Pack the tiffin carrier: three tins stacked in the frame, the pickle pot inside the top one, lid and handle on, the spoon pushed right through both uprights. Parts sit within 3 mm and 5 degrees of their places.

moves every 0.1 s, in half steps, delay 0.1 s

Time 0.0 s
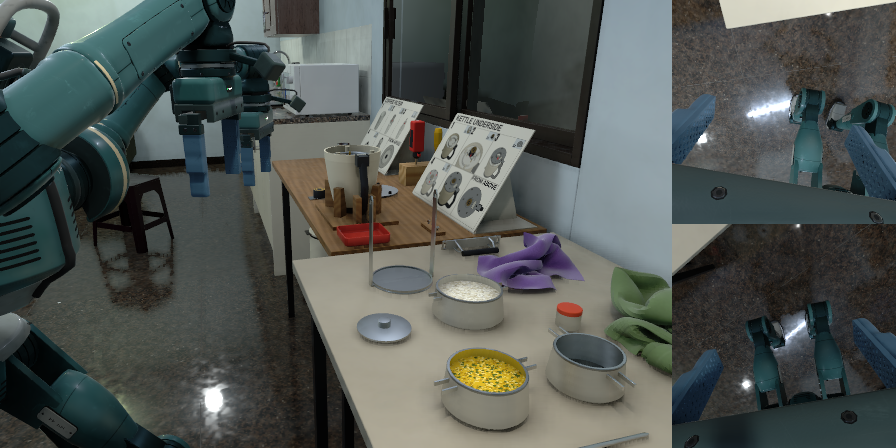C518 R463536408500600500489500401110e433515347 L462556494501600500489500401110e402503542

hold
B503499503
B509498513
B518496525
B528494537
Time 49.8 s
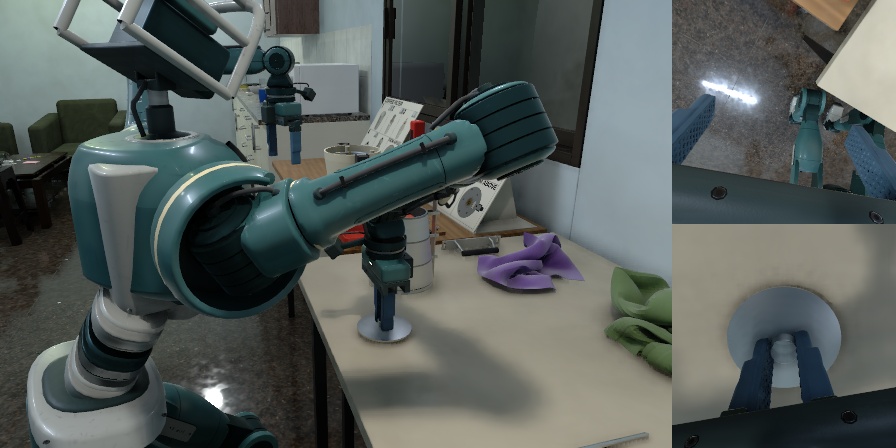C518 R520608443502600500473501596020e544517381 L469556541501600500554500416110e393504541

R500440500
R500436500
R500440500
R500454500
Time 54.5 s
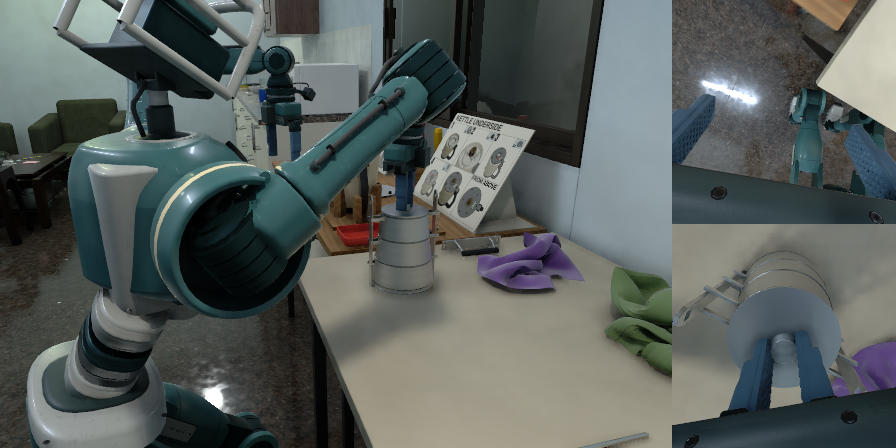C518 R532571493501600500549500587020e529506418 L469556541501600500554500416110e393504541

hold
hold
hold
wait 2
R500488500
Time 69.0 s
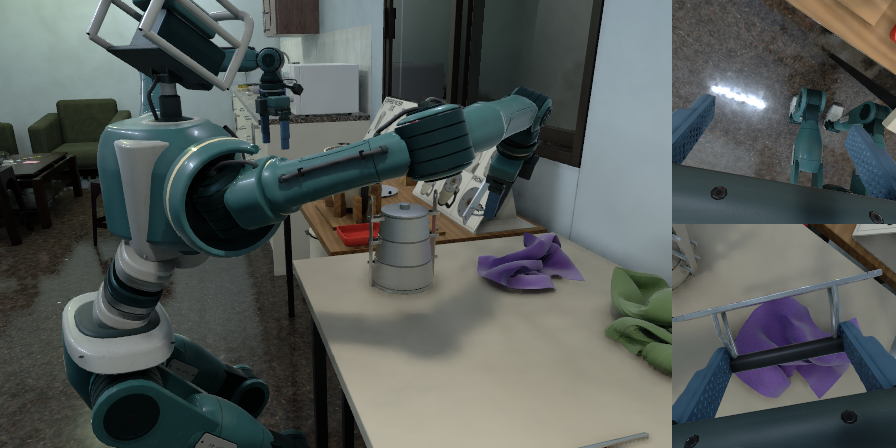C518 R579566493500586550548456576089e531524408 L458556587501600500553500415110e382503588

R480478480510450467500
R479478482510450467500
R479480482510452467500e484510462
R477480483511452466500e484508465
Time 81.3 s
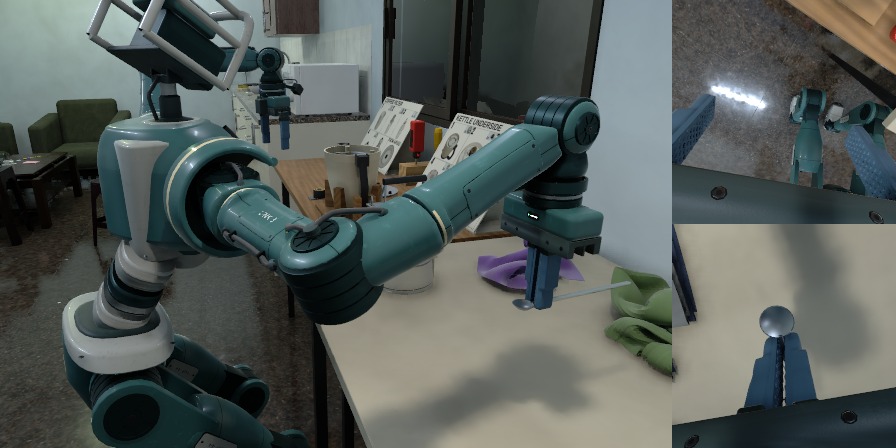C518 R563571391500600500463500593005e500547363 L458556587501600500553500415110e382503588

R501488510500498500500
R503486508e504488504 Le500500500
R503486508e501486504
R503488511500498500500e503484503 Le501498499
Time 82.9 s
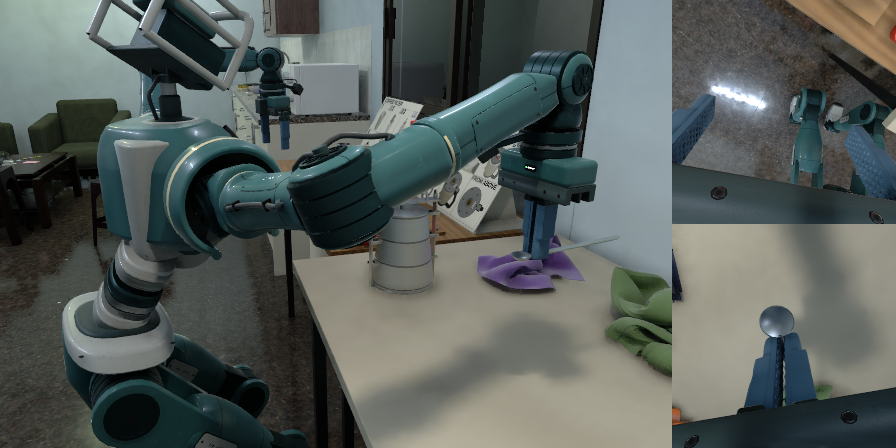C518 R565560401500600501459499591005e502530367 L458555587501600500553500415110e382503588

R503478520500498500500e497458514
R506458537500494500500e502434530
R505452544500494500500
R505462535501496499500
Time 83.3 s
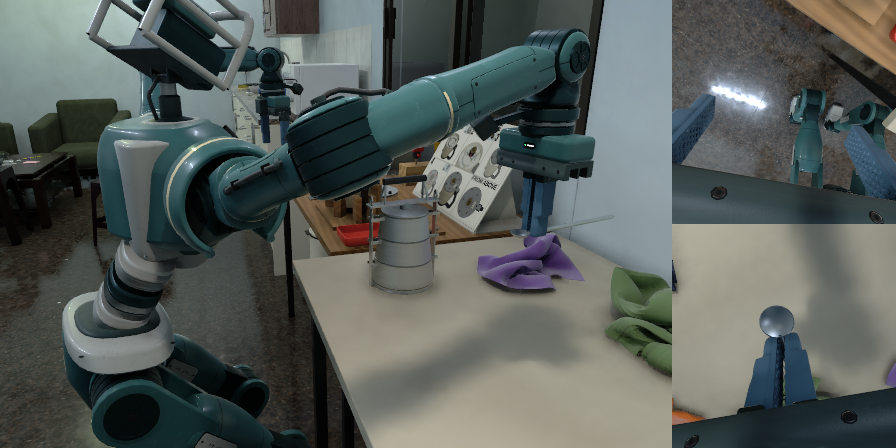C518 R565553407500600500457500590005e502519371 L458555587501600500553500415110e382503588

R504480518
R501492507
hold
hold
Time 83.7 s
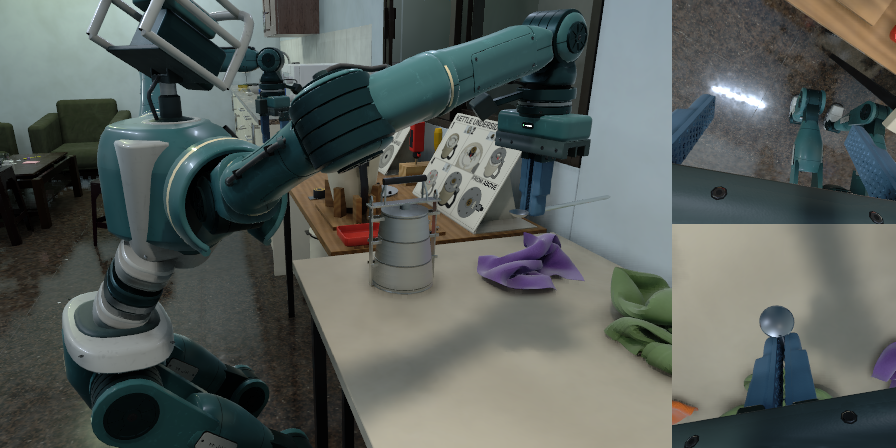C518 R566549411500600501456499590005e503513375 L458556587501600500553500415110e382503588

hold
B499499503
B497498511
B493495524
B489492537
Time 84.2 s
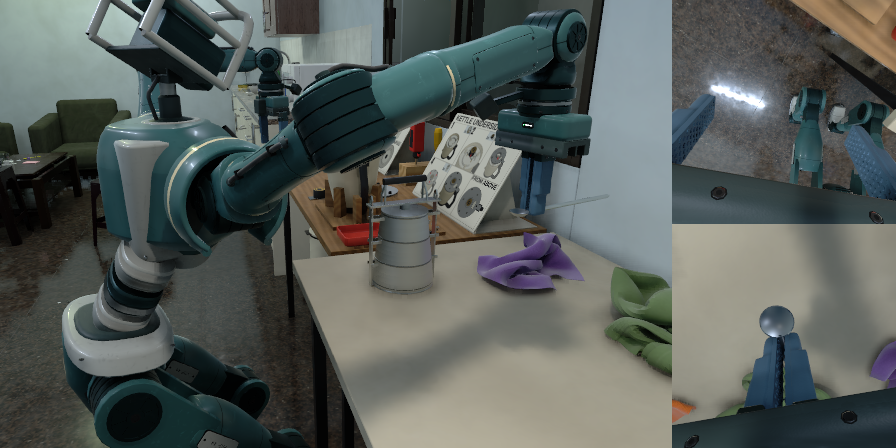C518 R566549412500600501455499589005e504513375 L457556587501600500554500416110e381503587

B486489549
B484486559
B482484566
R501500499500498500500 B481483571
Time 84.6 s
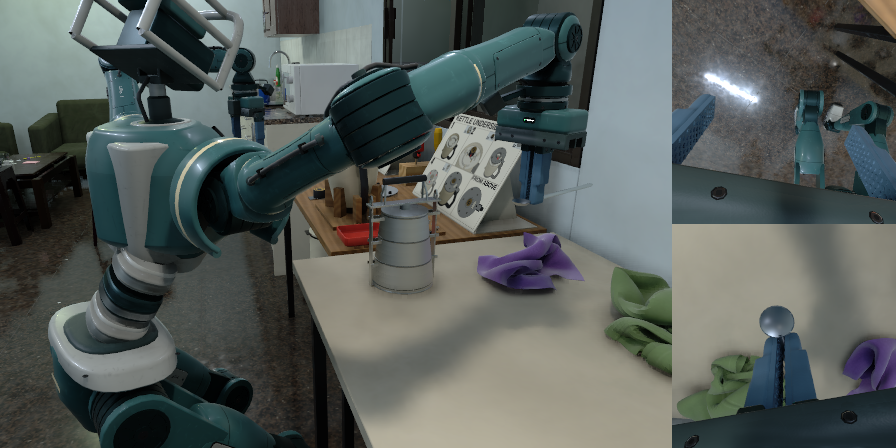C518 R571549427500600501442499582005e515513381 L437556584501600500566500424110e362503573

B480483573
R500500500500500500500 B480483573
B481484570
B483486564
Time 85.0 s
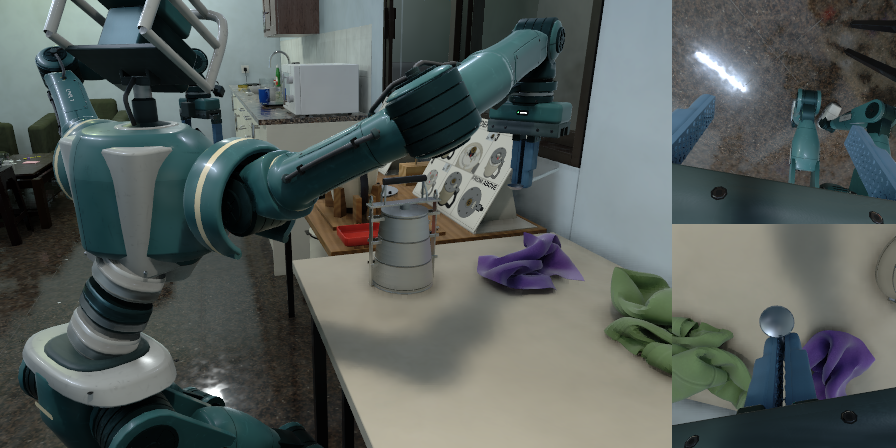C518 R575549450500600501425499566005e529513393 L409556574501600501581500441110e338504547

B485487556
B488489546
B491492535
B494496522
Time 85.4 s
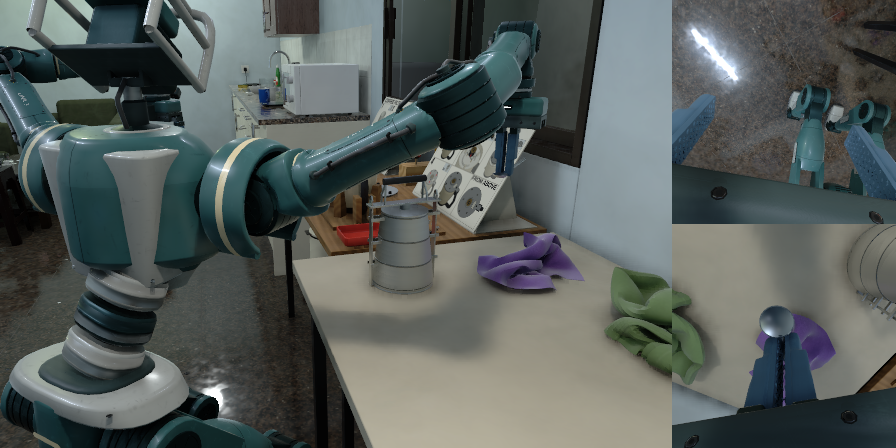C518 R574549469500600500415499552005e539513405 L389555562501600501590500456110e324504522

hold
hold
hold
hold
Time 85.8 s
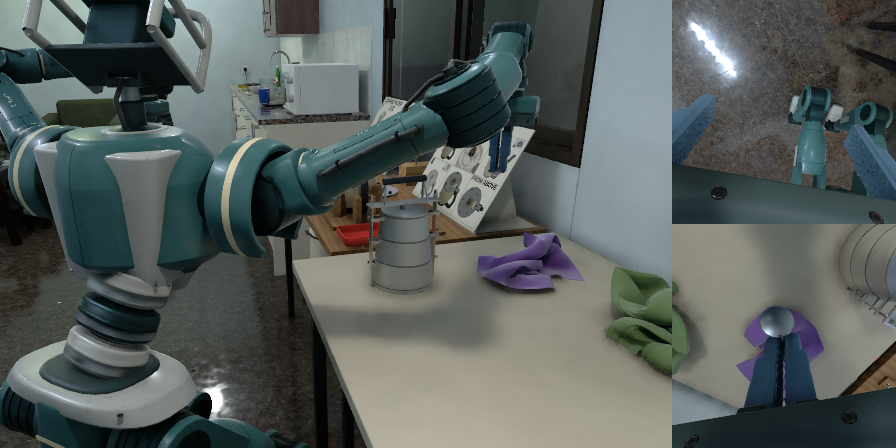C518 R573549473500600501413499549005e541513408 L385556559501600501591500459110e322503517

hold
R506506514
R514516531
R524526552
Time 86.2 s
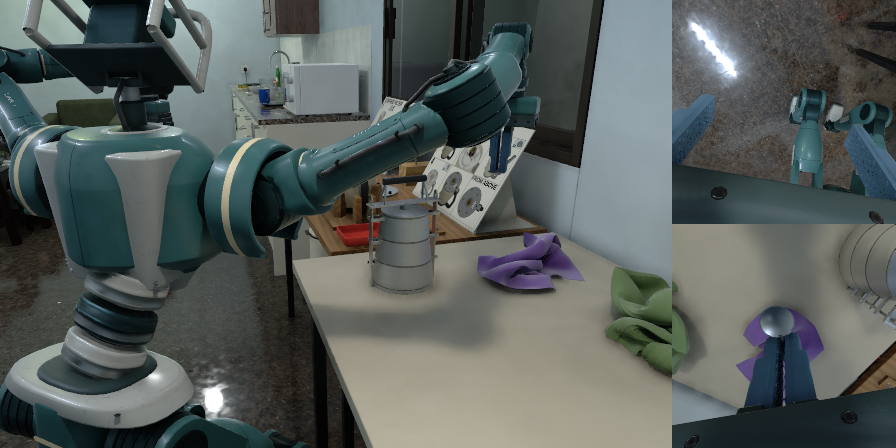C518 R573549473499600501413499549005e541512409 L385555559501600501591500459110e322503517

R532532565501494499500
R526526554501474499500
R517516534503450497500
R511510523504440496500
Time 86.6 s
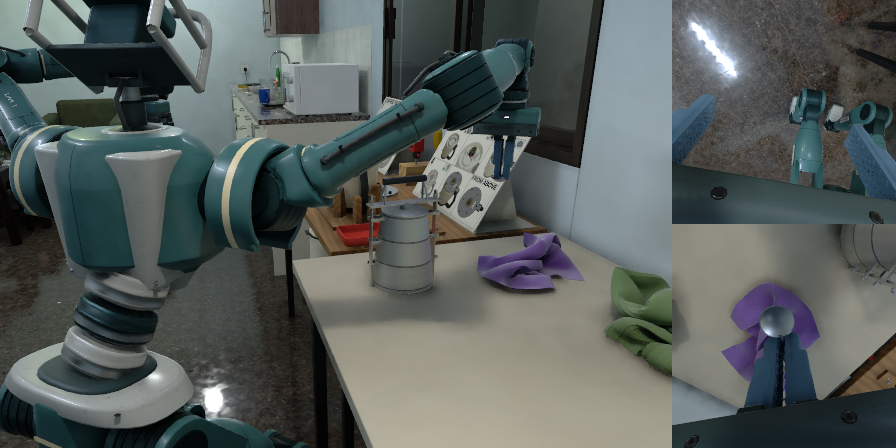C518 R579555485499600500411499545005e542509421 L385556559501600501591500459110e322503517

R510510521503440497500
R510510524503440497500
R510510524503440497500
R511510523503438497500
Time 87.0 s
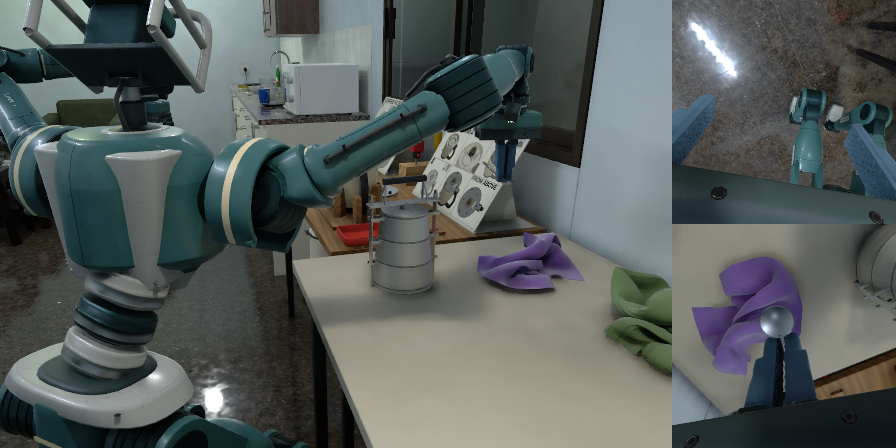C518 R582558491501600503400502497005e543511425 L385556559501600501591500459110e322503517

R511510523503438497500
R510510521503440497500
R509510523503440497500
R509510523503440497500
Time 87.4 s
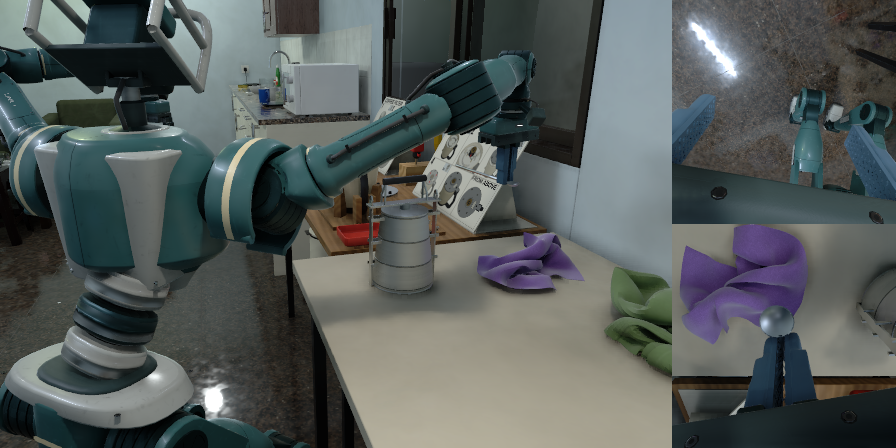C518 R584560495502600506412504452005e544512429 L385556559501600501591500459110e322503517

R510510524503438497500
R510512521503438497500
R510512521503440497500
R509510523503440497500
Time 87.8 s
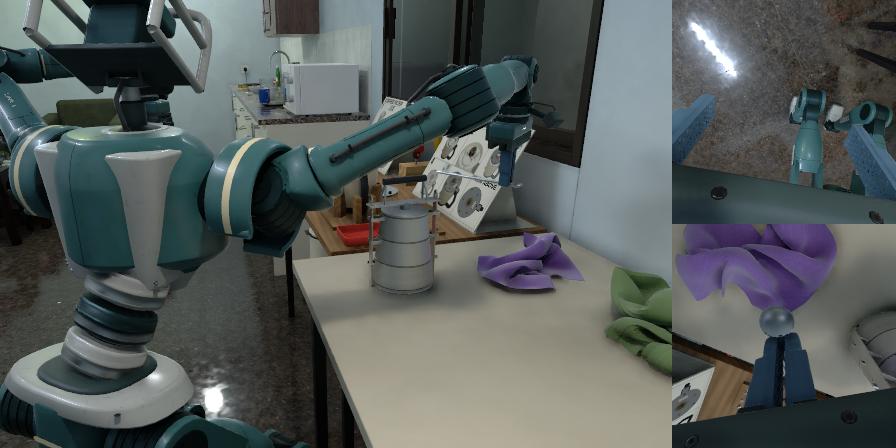C518 R586562500501600508444507418005e545514433 L385556559501600501591500459110e322503517

R510510524503438497500
R510510524503438497500
R510510521503440497500
R509510520503444497500
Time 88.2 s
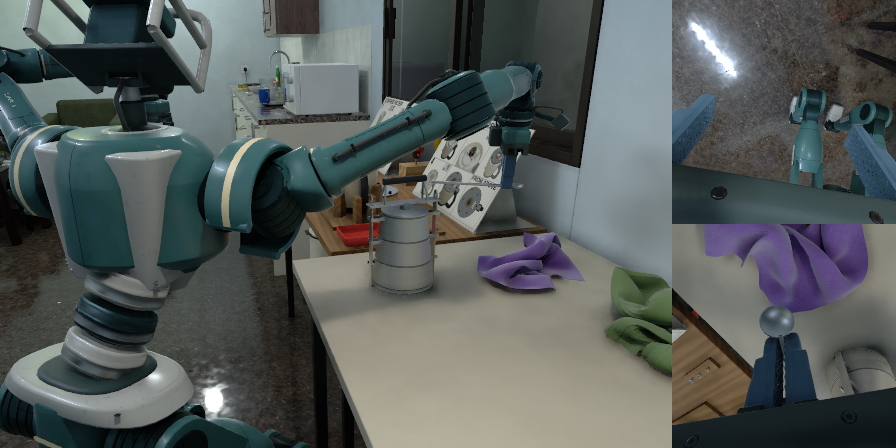C518 R589565505498599510487510401005e546516439 L385556559501600501591500459110e322503517

R507510518503448497500
R506506514503460497500
R503504508501474499500
hold
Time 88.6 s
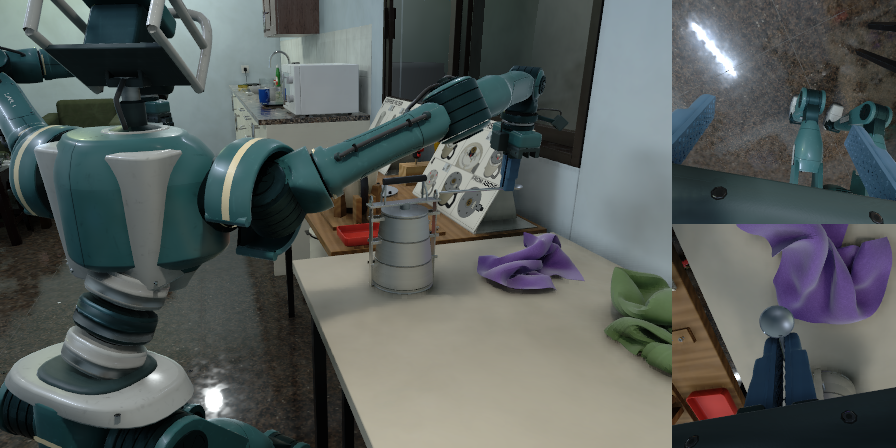C518 R590567509496599511524512404005e546518445 L385556559501600501591500459110e322503517

hold
R500500500500500500500
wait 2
R493500499
R484500496e504502482
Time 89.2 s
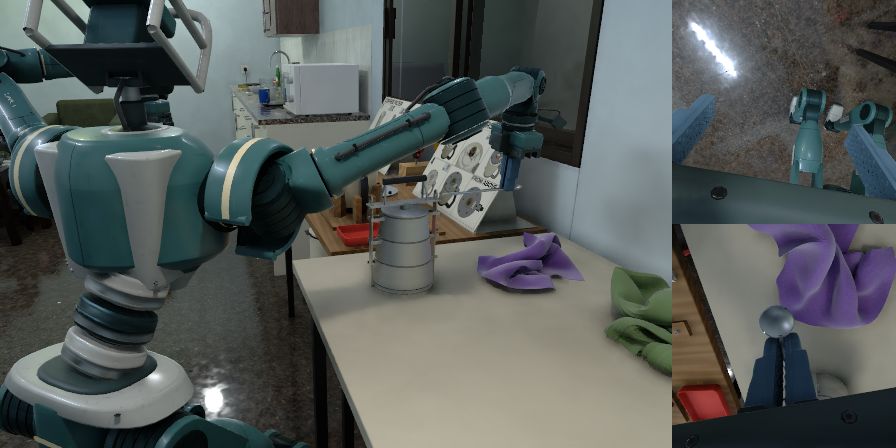C518 R590567510496599511530512405005e546519445 L385556559501600501591500459110e322503517

R482498493
R483498494
R486500494
R486500494
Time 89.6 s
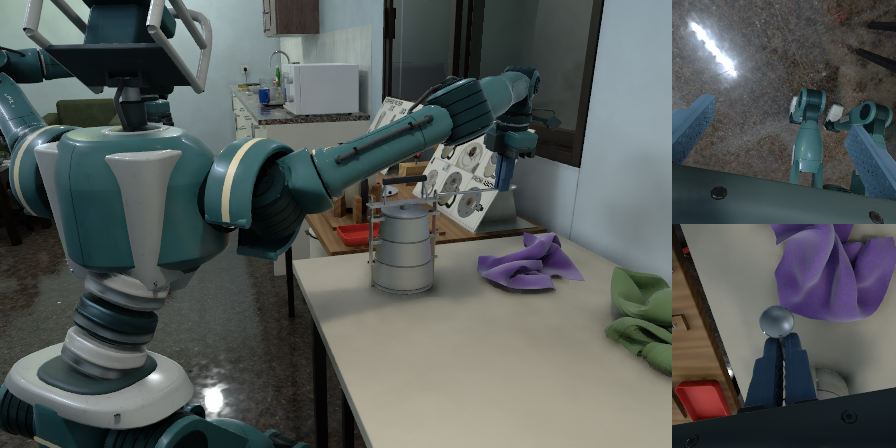C518 R587567509496599512529512405005e546518441 L385556559501600501591500459110e322503517

hold
hold
hold
R484500496
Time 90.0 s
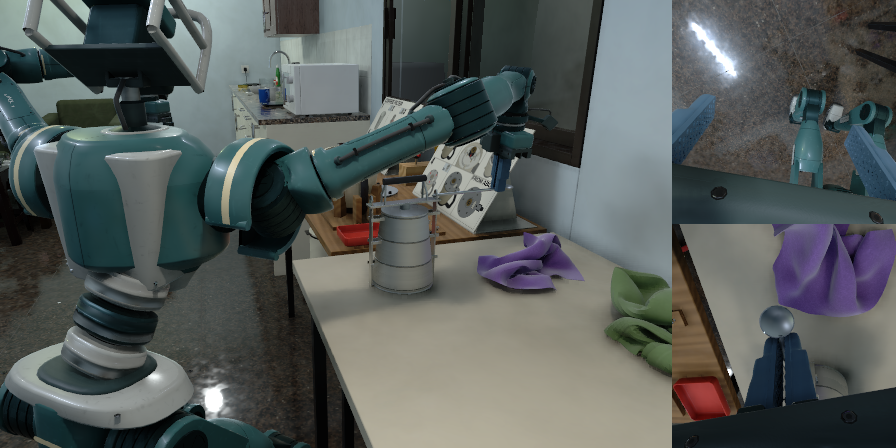C518 R585567508496599512529512405005e547518439 L385556559501600501591500459110e322503517

R467500490
R452500483
R439500479
R432500478
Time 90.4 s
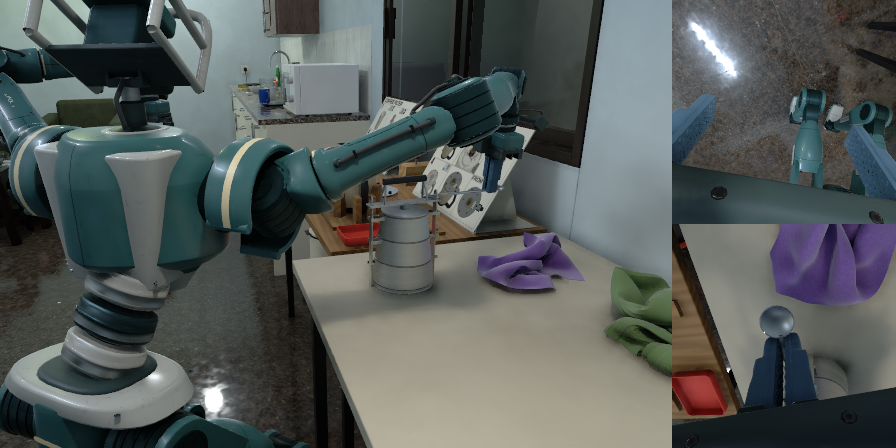C518 R579567506496599512529512405005e547518433 L385556559501600501591500459110e322503517

R431500476
R431500476
R436500479e504516467
R450500482
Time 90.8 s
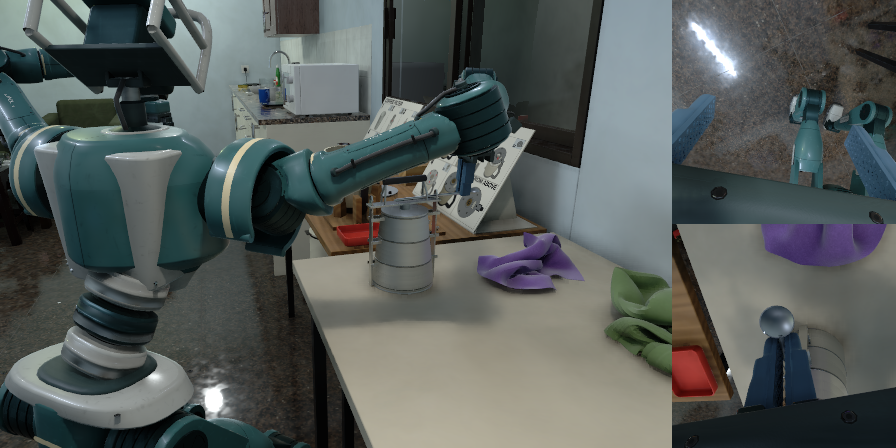C518 R563567501497599512530513405005e547519423 L385556559501600501591500459110e322503517

R465500488
R474500492
R480500494
R489500497
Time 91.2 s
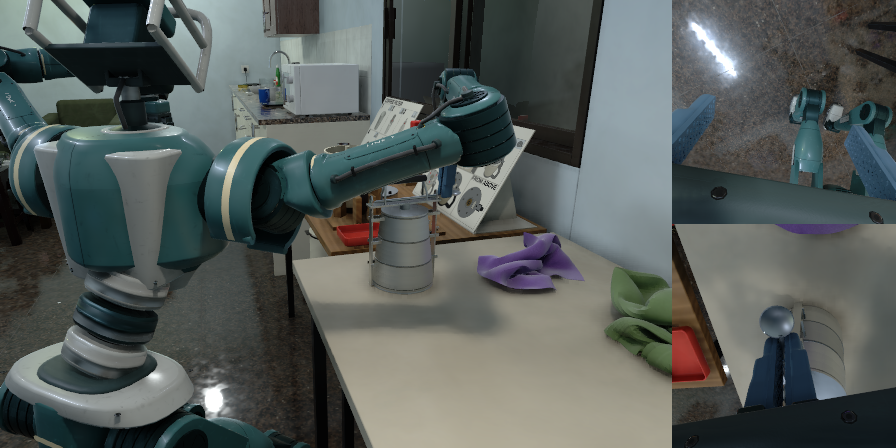C518 R555567499496599512530513405005e548522419 L385556559501600501591500459110e322503517

hold
hold
R500500500499500499530
hold
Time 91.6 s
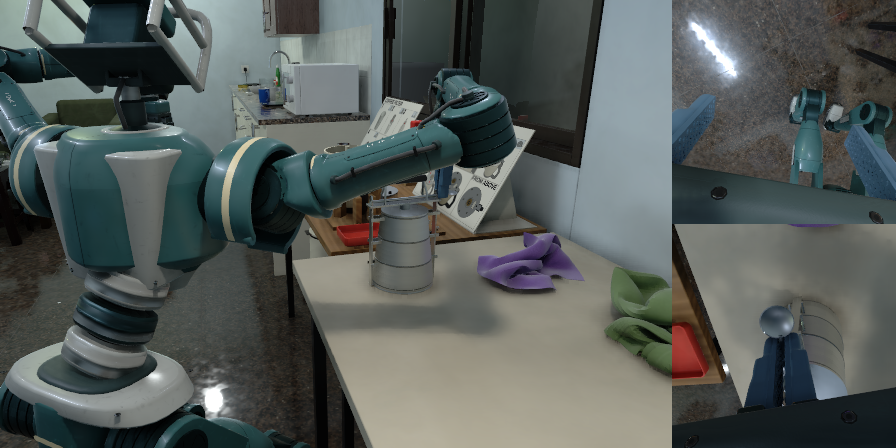C518 R553567498496599512530512405005e548522418 L385556559501600501591500459110e322503517

hold
hold
hold
hold
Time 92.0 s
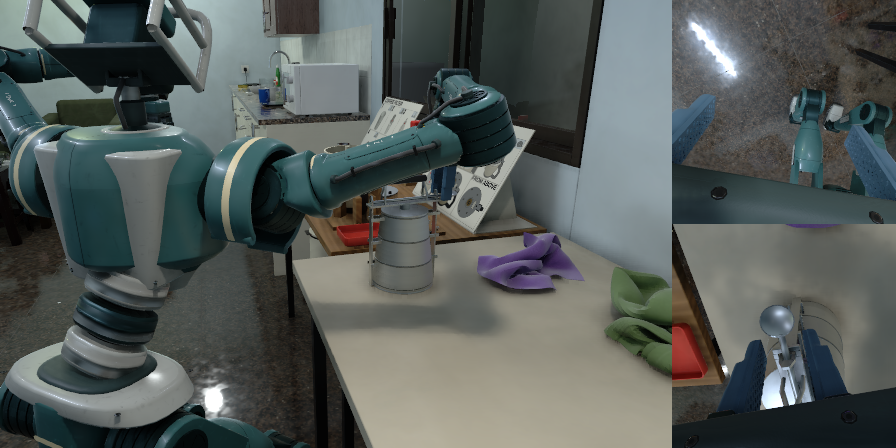C518 R553567498497599511530512405035e547521419 L385556559501600501591500459110e322503517

R503500500
R511500503
R520502506
R523504508
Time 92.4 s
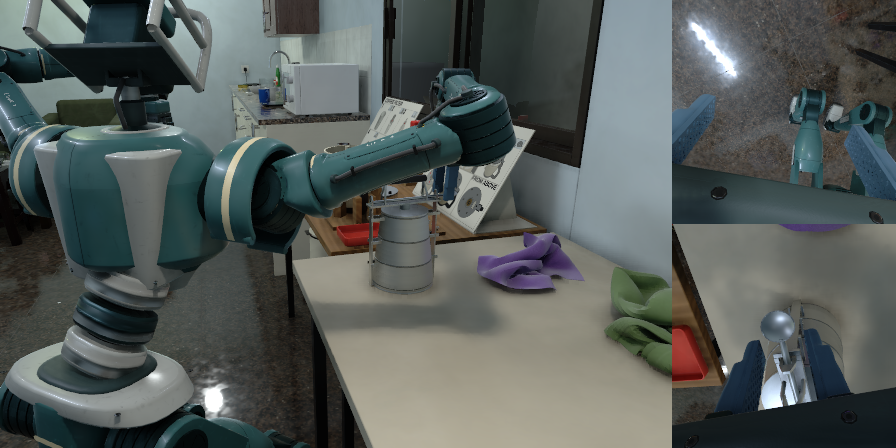C518 R555567499497599511530512405035e547521419 L385556559501600501591500459110e322503517

R521504507
R513500504
hold
R500500500
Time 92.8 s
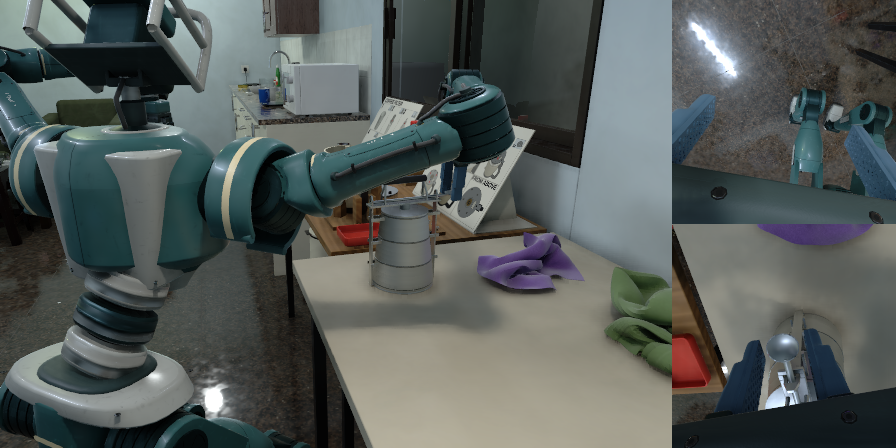C518 R559567500496599511530512405035e547521421 L385556559501600501591500459110e322503517

R500500500500500500466
hold
hold
hold
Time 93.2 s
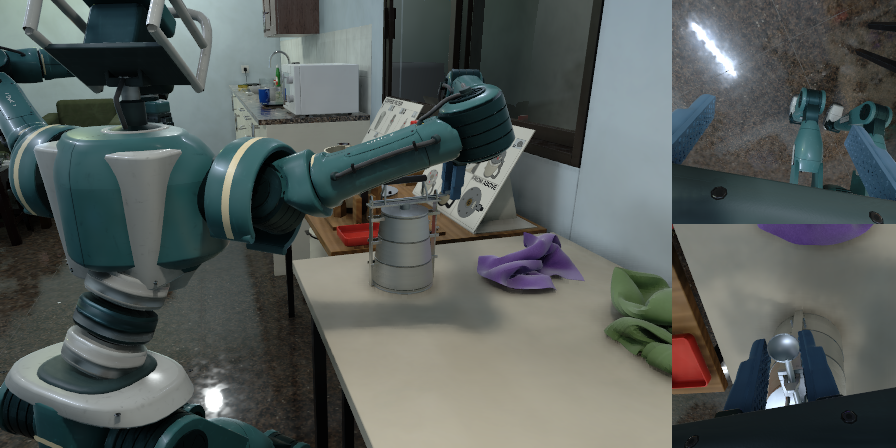C518 R559567500496599511530512405025e547521421 L385556559501600501591500459110e322503517

hold
R493502499494500497500
R486502494486500494500
R484502493483500494500
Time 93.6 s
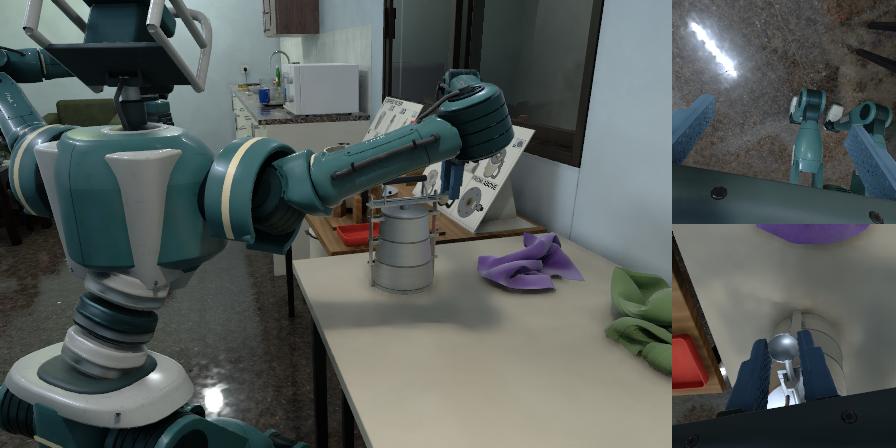C518 R558567499498600508530508405024e547520421 L385555559501600501591500459110e322503517

R486502494484500496500
R491502494490502499500
R497502494497506500500
R501502496
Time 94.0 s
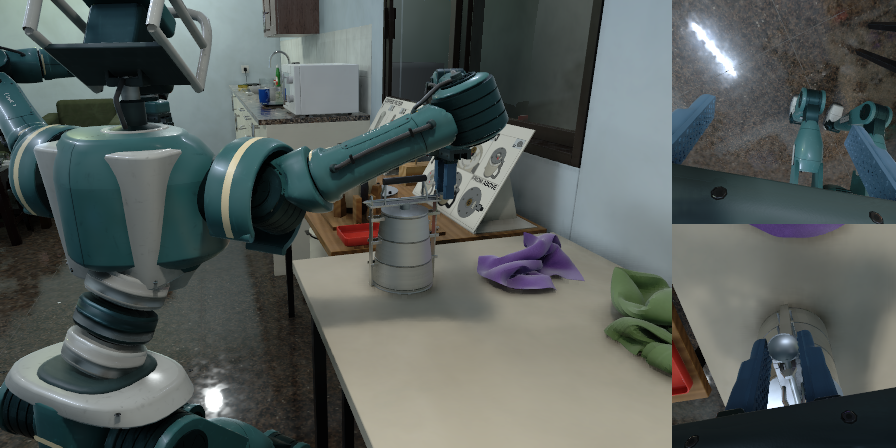C518 R555567498500600499529498404024e546516425 L385556559501600501591500459110e322503517

hold
hold
R501502499500502500514
R501502499500502500512
hold
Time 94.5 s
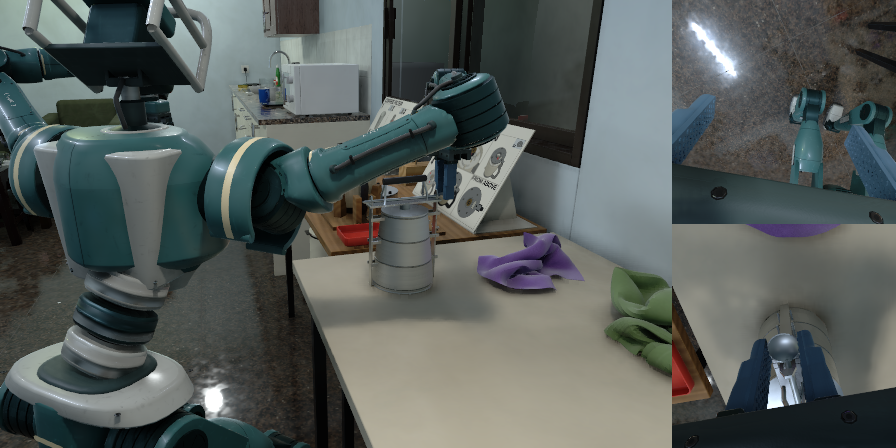C518 R555567498500600499528499404025e546516424 L385556559501600501591500459110e322503517

hold
R499498501
R499488501
R501474501500500500508
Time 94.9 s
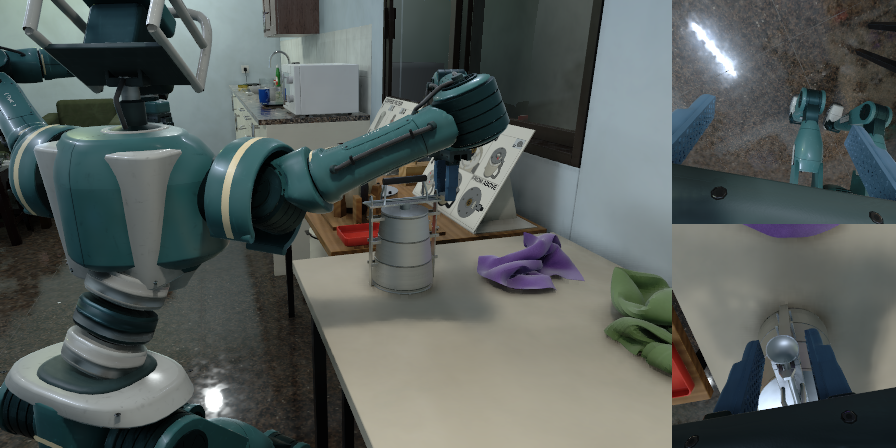C518 R555567498500600499527499404036e546516424 L385556559501600501591500459110e322503517

R509458503
R517448506500498500518
R523446508
R528450508500500500508
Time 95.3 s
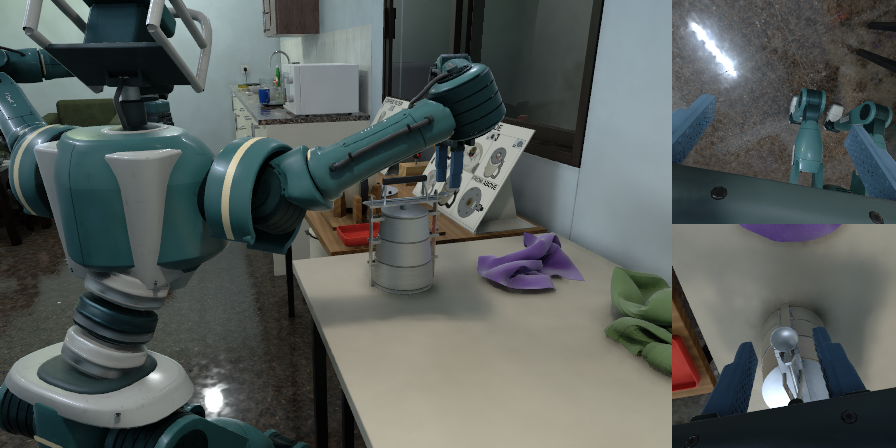C518 R557559498500600499528499404052e545513426 L385556559501600501591500459110e322503517

R524462507
R517476506
R509488503
hold
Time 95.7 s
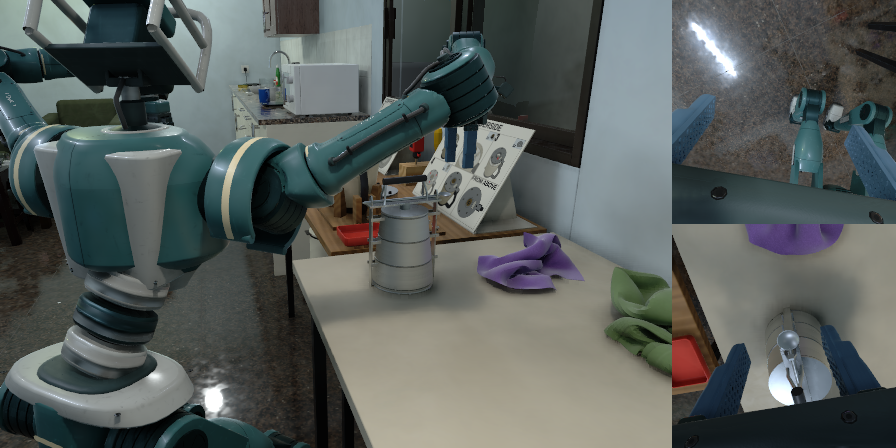C518 R562550500500600499528499404060e543509430 L385556559501600501591500459110e322503517

hold
R497500486
R493500468
R487500445e511528446
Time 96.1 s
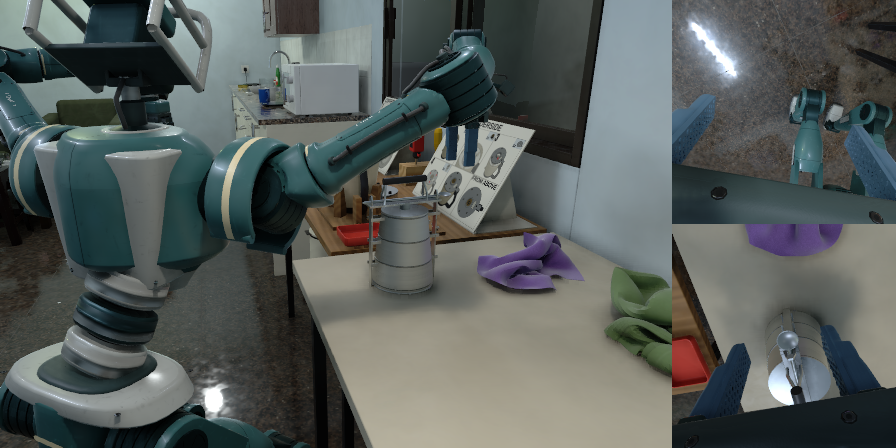C518 R562550499500600499528499404060e543509429 L385556559501600501591500459110e322503517

R481500425
R480500415e504536422
R478500411e495532422
R478500414e494538427
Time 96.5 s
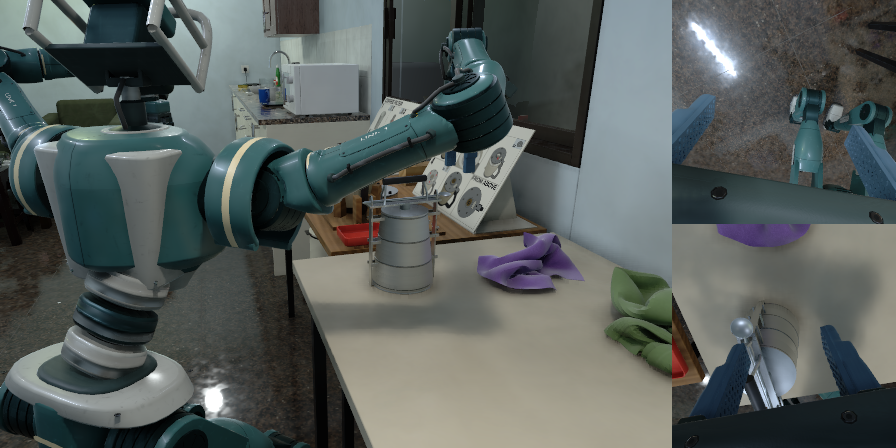C518 R559550486500600500528499404060e545517414 L385556559501600501591500459110e322503517

R480500421e495544439
R484502442e497536460
R488502463497500500500e498524479
R496500482e499510490
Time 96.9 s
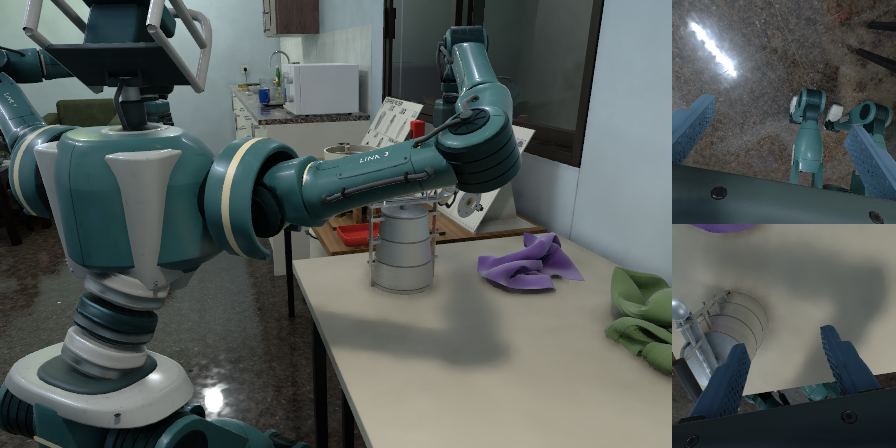C518 R554550469500600500528500404060e544526401 L385556559501600501591500459110e322503517

hold
hold
hold
hold
